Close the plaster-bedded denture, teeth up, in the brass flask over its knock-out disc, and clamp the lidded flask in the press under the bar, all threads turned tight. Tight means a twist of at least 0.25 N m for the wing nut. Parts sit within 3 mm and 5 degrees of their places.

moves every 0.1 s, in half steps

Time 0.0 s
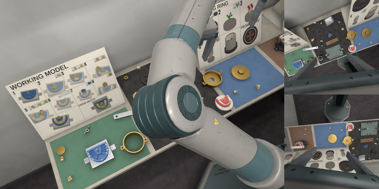C561 R619659424500600500403500474128e701605402 L534658371500600500596500526128e510585289

R503498499 L503498499
B500504502
B500513508
B500526515
B499538523
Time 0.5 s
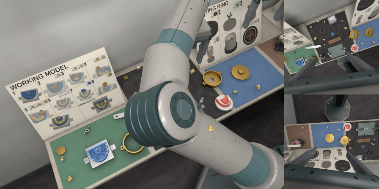C561 R609659422499600500404499471128e693605402 L525657366499600500596501529128e504585285

B499549529
B498556533
B498560535
B498561537
B498559536
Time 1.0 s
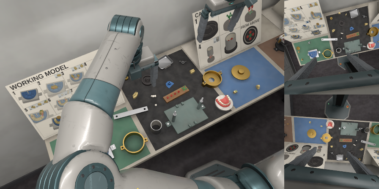C561 R560658404500600500409500459128e648605397 L483658339500600500591500541128e476586257

B498553532
B499545527
B499535522
B500524515
hold
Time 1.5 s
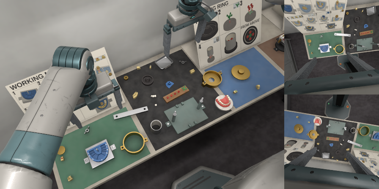C561 R531658390501600500412501452128e617605389 L460658319501600500587499549128e458585235

hold
hold
hold
R497498492
hold
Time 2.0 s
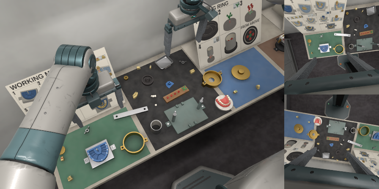C561 R532659391500600500412500452128e616605389 L461658320500600500587500549128e457586234

hold
hold
hold
hold
hold
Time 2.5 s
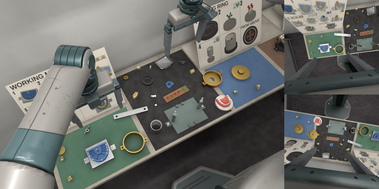C561 R532659391500600500412500452128e616605389 L461658320500600500587500549128e457585234

hold
hold
hold
L501496496
L496494494502498501500
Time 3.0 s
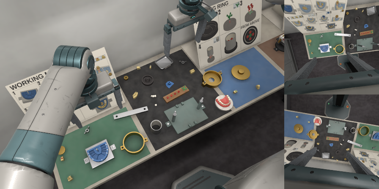C561 R532659391500600500412500452128e616605389 L461658319500600500587500549128e457586234

L489492489502496501500
L484492485501496503500
L480492479501494503500e504498484
L475490475503494503500e504498478
L472488472503492503500e505500472
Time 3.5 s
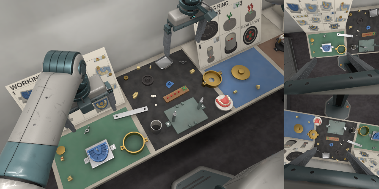C561 R532659391500600500412500452128e616605389 L456656316499600502585500552128e457586230

L467486468503490503500e502504468
L463486462503490503500e501506464
L458488458506488502500e501508458
L456488453506488502500e503510454
L455490450506488502500e504514452
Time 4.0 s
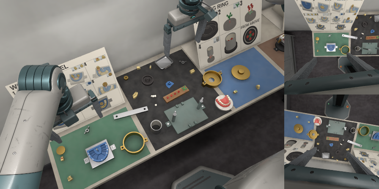C561 R532659391500600500412500452128e616605389 L446654307497600506581499559128e458588219

L455490446505488504500e502516451
L454492441506486502500e501520449
L453496439504486501500e500524444
L453500434504486500500e502528445
L453506432504486500500e502530445
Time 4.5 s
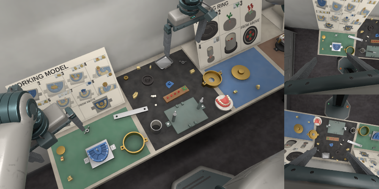C561 R532659391500600500412500452128e616605389 L435653294496599510574496567128e458593206

L453508432506484500500e501534442
L456514431507486498500e498540444
L460520433505486498500e498544445
L462526433506488496500e496548449
L465532437504488495500
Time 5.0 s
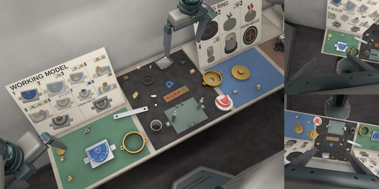C561 R532659391500600500412500452128e616605389 L425658279498599515566490574128e458603192

L466536439505490493500
L471542443505492493500
L475548449505492493500
L476552456505494493500e488566470
R504498500 L480554462503496493500e483570476
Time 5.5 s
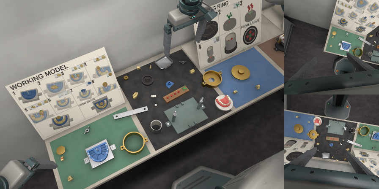C561 R532659391500600500412500452128e616605389 L418669267502598520561483578128e457617181

L484558470504498491500e479574483
L487560478504498491500e478572489
L492562488503500493500e476574495
L493562495501502492500e476570501
L497560503501506492500e473570509
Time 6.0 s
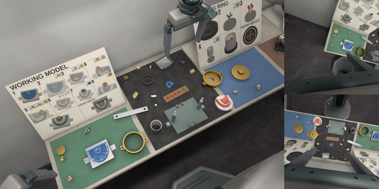C561 R532658391500600500412500452128e616605389 L414683264509597523559476577128e453633178

L498558510501506492500e469570518
L500556517500508494500e470568521
L501552524500510496500e471560525
L504548529500510496500e471554530
L504544534499512497500e469552535
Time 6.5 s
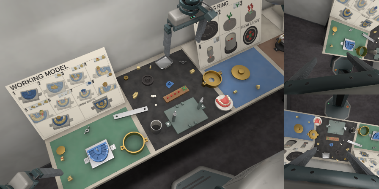C561 R532659391500600500412500452128e616605389 L414695269516596522563473573128e447647182

L505540536498512499500e470546540
L506534541497514501500e469540541
L506530541496514500500e471532547
L505524543496514500500e470524549
L505518543497514503500e472518549
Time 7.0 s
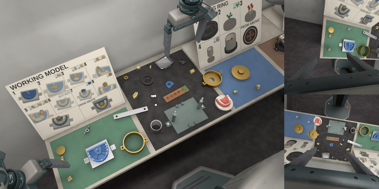C561 R532659391500600500412500452128e616605389 L414703278518597518570474566128e441655191

L503514542496514505500e475516548
L504508540496514505500e477512549
Re496500499 L503504537495514507500e479506550
L503500537495512507500e481500548
Re494500498 L501498537495512509500e481494548
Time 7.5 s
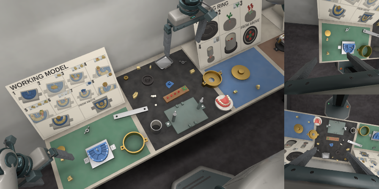C561 R532659391500600500412500452128e616605389 L415705287516598513578479559128e436657200

L499494536494512510500e483490549
L499492530494512510500e487488544
L496488526495510509500e488484541
L497486525495510509500e489480539
L496486522495508509500
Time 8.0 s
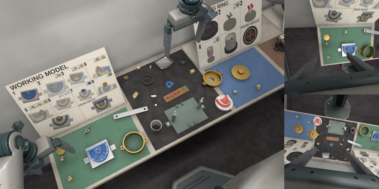C561 R532659391500600500412500452128e616605389 L413703294510599507584488553128e433654209

L496486520495508509500
L496484516495506509500
L497484514495506509500e494482528
L496484511495506509500e495480524
L496484511497506507500e496480522
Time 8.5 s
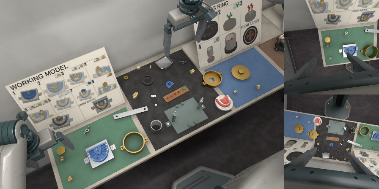C561 R532658391500600500412500452128e616605389 L412701297504600502587495549128e432651215

L496486509497504507500e496484520
L497488507498502506500e497484518
L500490504498502506500
L501490503499502504500
L501492503
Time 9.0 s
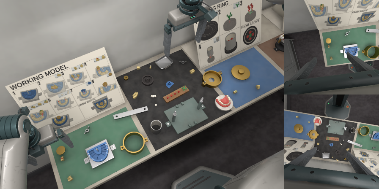C561 R532659391500600500412500452128e616605389 L411699299500600501588499547128e432648217

hold
hold
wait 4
L505494498
L507494498
hold
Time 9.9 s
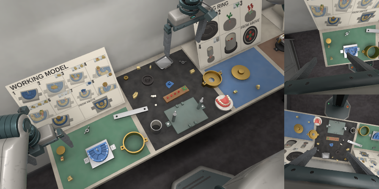C561 R532659391500600500412500452128e616605389 L411698299500600500588500547128e432648217

hold
hold
R512506502500504500500
R524516505500508500500
R541532512500514500500
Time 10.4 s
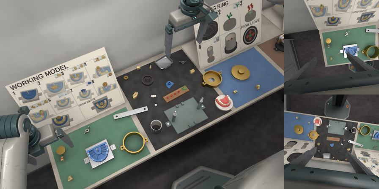C561 R534660392500600500411500454128e618605390 L411698299500600500588499547128e432648217

R558546516500522500490
R579564524500530500500
R594578528500534500500
R602586531499538502500
R606590531499540502500
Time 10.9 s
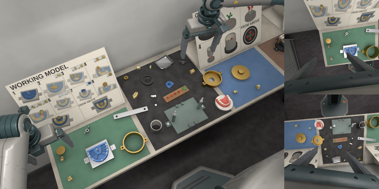C561 R552676398500600500403500477118e635612396 L411698299500600500588499547128e432648217

R604594532500540500500e597544521
R600598530500538500500e590546516
R590598527500534500500e579548512
R579598522498530499500e568552512
R566594519498524499500e552550510
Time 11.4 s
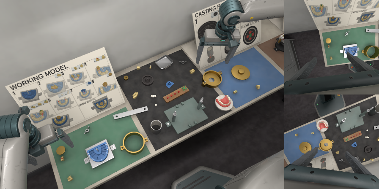C561 R572699404500600500400500505118e656622399 L411698299500600500588499547128e432648217

R554590515500520500500
R545592511500516500500
R535592509500512500500
R528594506500508500500
R517588505500506500500e503542510
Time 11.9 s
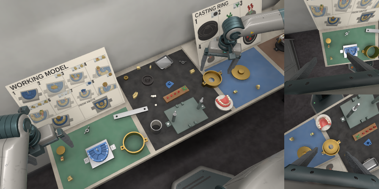C561 R580720406500600500401500515118e663634401 L411698299500600500588499547128e432648217

R510570502
R504548500
R503524499
hold
R503500499
hold
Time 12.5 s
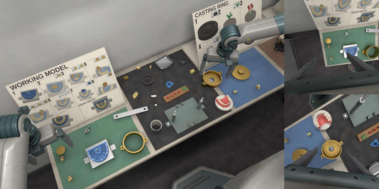C561 R581728407500600500401500516118e663638402 L411698299500600500588499547128e432648217

hold
hold
hold
R505498498
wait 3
R503510499
R501524498
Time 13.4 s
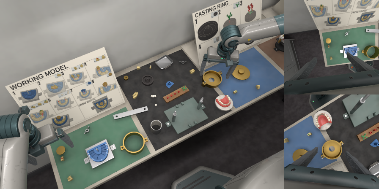C561 R581728406500600500401500516118e664639402 L411698299500600500588499547128e432648217

R501538498
R502544501502500501500
R503538499
R503530499
R503516499
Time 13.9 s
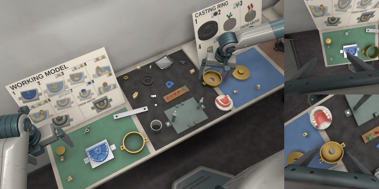C561 R581737406500600500401500516118e662643403 L411698299500600500588500547128e432648217

hold
hold
hold
R503498499500500500460
R503498499500500500460
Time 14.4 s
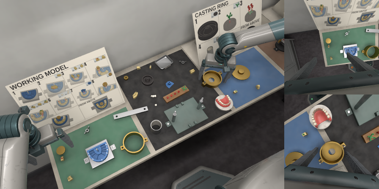C561 R581738406500600500401500516101e662644403 L411698299500600500588499547128e432648217

R503498499500500500460
R503498499500500500490
R503498499500500500490
R503498499500500500490
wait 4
R503486499 L495500509
R503468499 L485506522499500502460
R500436500e505462493 L470522540499500502460
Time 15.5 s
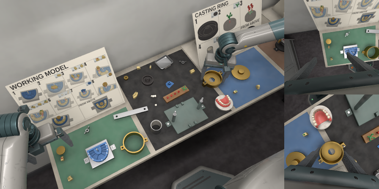C561 R581737406500600500401500516096e663643403 L410699301500600500588500547123e431647219

R501408498 L461540551499500502460
R497382492500506500500 L458566552500500500468
R491372484500514500500 L465584546
R477376465500530500500e482432486 L475598531
R463386447500550500500e465428486 L486602520
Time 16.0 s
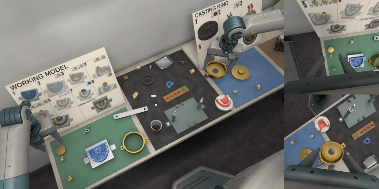C561 R579713404500600500403500524096e663631400 L402714311501600499588500547060e429649231

R446408423500572500500e440428488 L493602508501502503500e497524518
R434428405500588500500e422430487 L497596501
R426454394500598500500e406436487 L500574500
R423472390499602502500e398436482 L503554499
R423484390499604502500e392438475 L503528499
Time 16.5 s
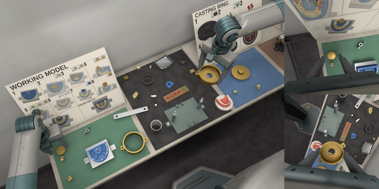C561 R564699384501600500439500579096e647615397 L400733312500600499589500546060e429654233

R424490393499604502500e388440469
R426494394499602502500e386444462
R430500400499596502500e388450456
R441518415500582500500
R455538435500564500500
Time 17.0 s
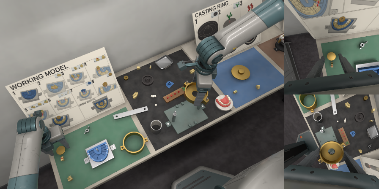C561 R548700362501600500510500599096e622602389 L400735312500600500588500547060e429654233

R473560459499540502500
R487574478499522502500
R497580490
R501582496e459544512
R503582499e461544511
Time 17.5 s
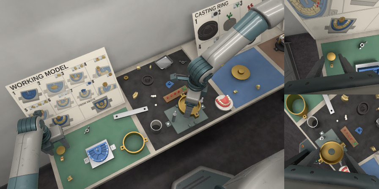C561 R543716356500600500529500596096e610607389 L401735313500600500589500547060e429654233

R503578499
R503564499
R503546499
R503524499
hold
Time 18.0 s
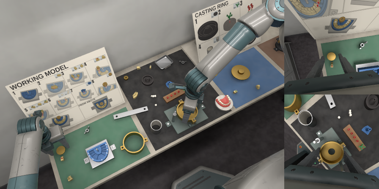C561 R543731356500600500529500596096e604615391 L400735312500600500588500547060e429654232

hold
hold
hold
R503498499 L503502499
R503500499 L501506498500498500500
R503502499 L501510498
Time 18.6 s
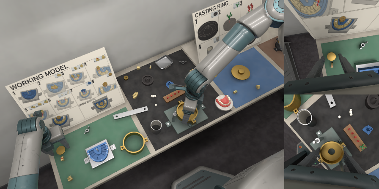C561 R543732356500600500529500596096e604616391 L400736312500600500588500547060e429655233

R503502499 L501510498
R503504499 L503510499
R503506497 L503508499
R503506497 L503504499
R503506499 L503500499500500500460
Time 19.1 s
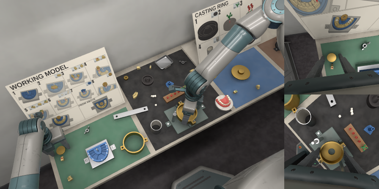C561 R543734356500600500529500596096e603617391 L400738312500600500588500547060e429655233

R503506499 L503498499500500500460
R503506499 L503496499500500500460
L503496499500500500490
L503496499500500500490
L503496499500500500490
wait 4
R503494499
hold
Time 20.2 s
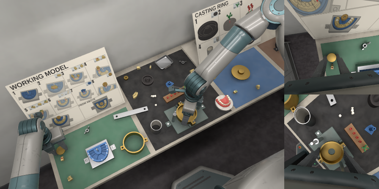C561 R543735356500600500529500596096e603618391 L400738312500600500588500547038e429656233

hold
hold
R503498499500500500516 L503484499
R503496499 L503466499
R504488500 L503436499
R504472500 L504412500
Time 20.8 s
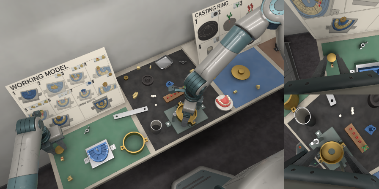C561 R543734356501600500529500596112e603618391 L400734312500600500588500547038e429654232

R503444499 L512390502
R503416499 L524378505
R503392499 L546382514e503460510
R506380500 L571394521
R515384510500502500500e553442484 L600416530
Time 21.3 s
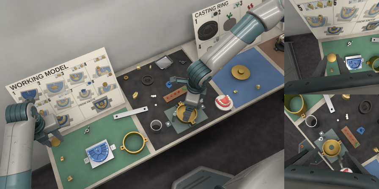C561 R543716356500600500529500596112e610607389 L407709314500600500588500547038e429647232

R528398526e566454491 L622438535
R549426551e586474506 L637460540
R570452574e604498519 L644474543
R590478595e618516527 L650486546
R600494606e625528527 L652492546
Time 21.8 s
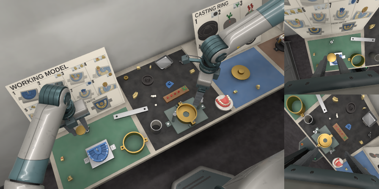C561 R554700368500600500530500596112e631602390 L436700323499600500588501547038e430642239

R605502610e626534523 L652496546
R605504612e624538518 L652496544
R605504612e619540510 L652496544
R603506609e610542504 L652496544
R594506599e592538500 L652498546
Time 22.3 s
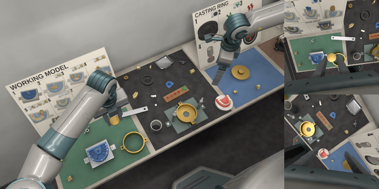C561 R577701393500600499530501596112e660610393 L469700333499600499588501547038e432636257

R581504585e576532497 L652498546
R558502561e548522497 L652498546
R538500541 L650498544
R520498521 L650496546e562468627
L650496544e571470626
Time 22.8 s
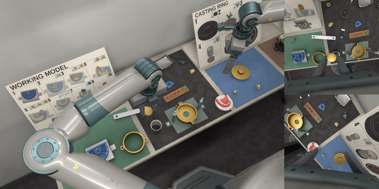C561 R590702407500600499530501596112e672615392 L502699343499600499588501547038e442628284

L650496544e582472626
L649498543e588478622
L637502540e588484610
L621512536
L595528526
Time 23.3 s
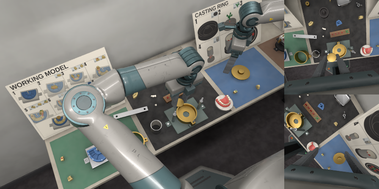C561 R591702407500600500530500596112e672615392 L533700353499600499588501547038e461623310

L572546519
L543564510501500498500
L524578505
L508584501
L503584497
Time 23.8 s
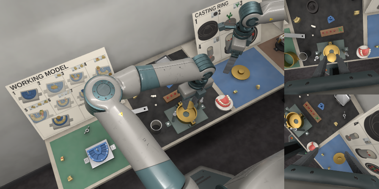C561 R590702407500600500530500596112e672615392 L543714356500600499588501547038e468631320

L500584496e501550515
L500580496
L499566497
L501550498
L499526497
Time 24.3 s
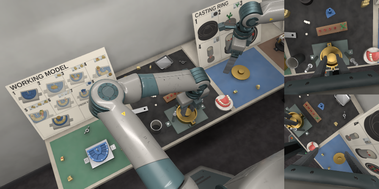C561 R590702407500600500530500596112e672615392 L543731356500600499588500547038e469641323

L499512497
hold
hold
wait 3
R497496497 L497498497
L496498494
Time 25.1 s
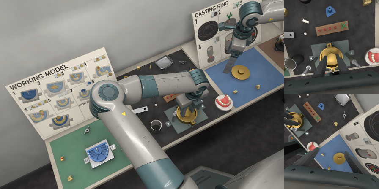C561 R590702407500600500530500596112e672615392 L543733356500600499588500547038e469642324

hold
R498498495
hold
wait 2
L501500498
L501504498
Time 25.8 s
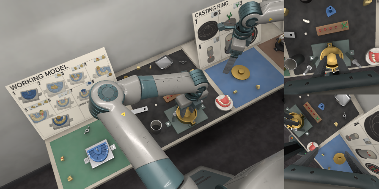C561 R590702407500600500530500596112e672615392 L543733356500600499588500547038e468642323

L501508498
L501510498
L499510497
L500510496
L500506496
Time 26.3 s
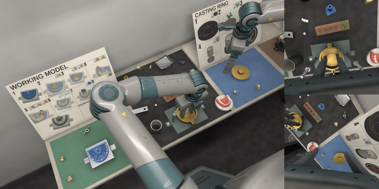C561 R590702407500600500530500596112e672615392 L543735356500600499588500547038e468644324

hold
hold
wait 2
L499500497500500500510
L499500497500500500509
hold
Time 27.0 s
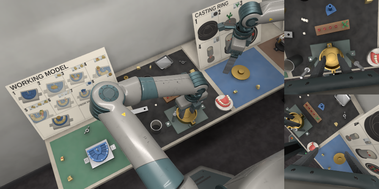C561 R590702407500600500530500596112e672615392 L543735356500600499588500547047e468644324

hold
L499494497
L499482497
L501460498
L501432498
L501406498
